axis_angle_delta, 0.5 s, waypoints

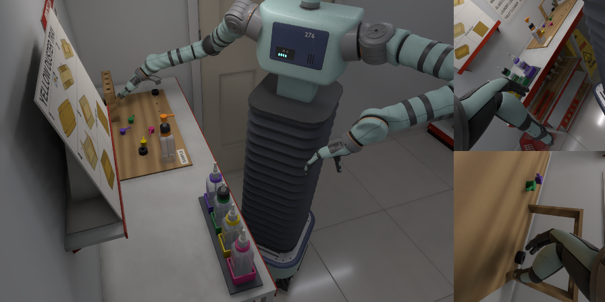R 131 -776 57, 8 -71 -70, 99 11 0, 42, tips 13 12 104, 18 66 105, 4 67 105. L 336 210 183, 0 0 -100, -50 87 0, 81, tips 13 10 103, 18 -89 104, 3 -90 105. Base. Camera 1122 280 879, -68 -35 -65, -47 89 1

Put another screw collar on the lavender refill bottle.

right position: 2.5 -0.2 -2.1; gripper: 4.2; thumb: 0.0 0.0 0.0; middle: 0.0 0.0 0.0
left position: 0.0 0.0 0.0
base: 0.0 0.0 0.0
